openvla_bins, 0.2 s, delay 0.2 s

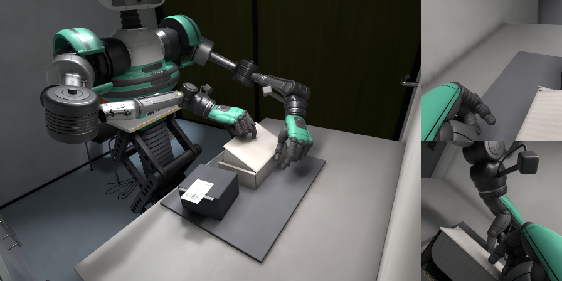R 109 -10 749, 47 81 36, 81 -23 -55, 22, tips 15 22 124, 15 74 125, 7 43 74, -10 40 66, -21 39 60. L 203 60 692, -33 89 32, -17 -39 91, 19, tips 14 -24 124, 15 -71 125, 7 -44 74, -10 -40 66, -22 -39 60. Base. Camera 1321, -11 -87 -47

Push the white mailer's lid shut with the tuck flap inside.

126 130 131 136 119 142 26 128 128 128 128 128 128 128 128 128 128 128 128 128 128 128 128 127 127 128 128 128 71 128 128 128 128 128 128 128 128 128 128 128 128 128 128 128 128 128 128
